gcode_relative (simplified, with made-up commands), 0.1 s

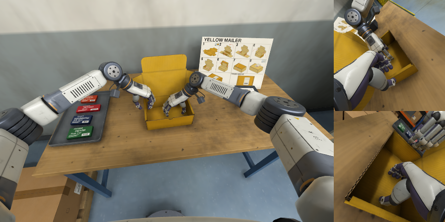R 606 -63 17, 0 1 -100, -13 99 1, 72, tips 17 4 124, 21 90 125, 4 90 125, -12 91 122, -27 91 109. L 575 90 105, 0 1 -100, -12 99 1, 26, tips 15 -26 124, 21 -67 125, 4 -67 125, -12 -68 121, -28 -70 109. Base. Head -2 49. Camera 126 -2 580, 66 -2 -75, -3 -100 0

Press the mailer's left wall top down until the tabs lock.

T1 G91 G1 X0.0 Y0.0 Z0.0 A0.0 B0.0 C0.0 S71.7
T2 G91 G1 X-2.9 Y5.3 Z1.6 A2.1 B0.2 C0.7 S26.3
